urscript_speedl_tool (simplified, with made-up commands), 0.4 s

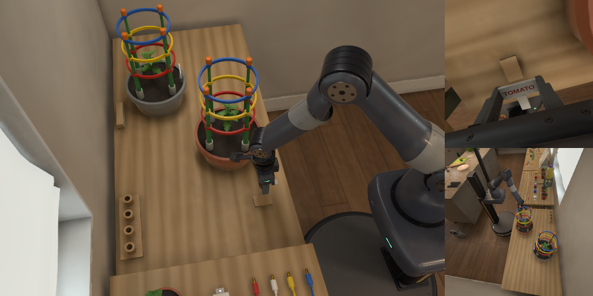R 120 1110 616, 8 100 0, -15 2 99, 55. Base. Camera 1213, -1 83 56, 100 1 0

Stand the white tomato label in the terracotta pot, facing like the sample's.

speedl(in_tool([-0.053, 0.072, -0.068, 0.05, 0.67, 0.13]), a=5)
rq_move(151)
set_base([0.000, 0.000, 0.000])
